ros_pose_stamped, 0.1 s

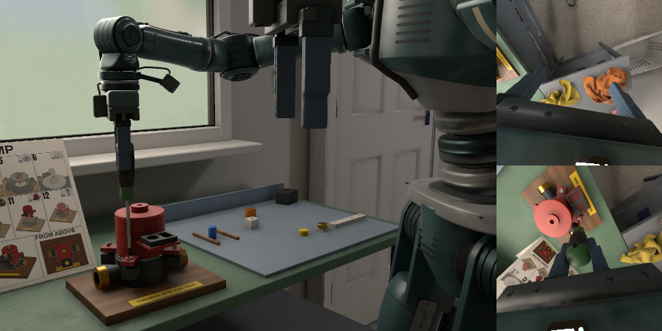R 559 -113 256, 0 0 -100, -22 98 0, 31. L 345 282 365, 0 0 -100, 0 100 0, 110. Base. Camera 451 739 393, -12 -98 -17, -99 13 0
right_pose: {position: {x: 0.5588, y: -0.1131, z: 0.2562}, orientation: {x: -0.109, y: 0.994, z: 0.002, w: 0.002}}
right_gripper: {position: 0.0309}
left_pose: {position: {x: 0.3453, y: 0.2823, z: 0.3649}, orientation: {x: 0.000, y: 1.000, z: 0.000, w: 0.000}}
left_gripper: {position: 0.1100}
base: {forward: 0.0000, left: 0.0000, turn_left: 0.000}

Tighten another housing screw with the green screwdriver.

right_pose: {position: {x: 0.5582, y: -0.1118, z: 0.2562}, orientation: {x: -0.365, y: 0.931, z: 0.000, w: 0.002}}
right_gripper: {position: 0.0219}
left_pose: {position: {x: 0.3452, y: 0.2823, z: 0.3648}, orientation: {x: 0.000, y: 1.000, z: 0.000, w: 0.000}}
base: {forward: -0.0003, left: 0.0001, turn_left: 0.000}
